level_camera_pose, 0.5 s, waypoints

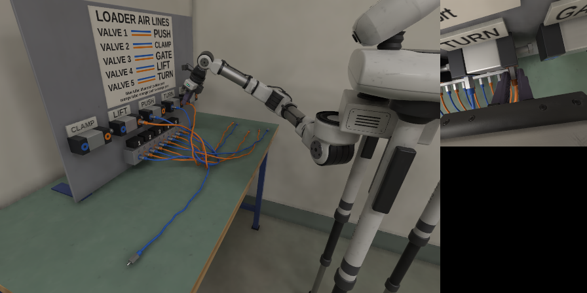R -161 295 1090, -45 87 19, 39 0 92, 14. Base. Camera 503, 1 44 90, 100 -2 0
R460574522455587519539500592014 B500500500

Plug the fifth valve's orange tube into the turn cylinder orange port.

R460574522455587519539500592029
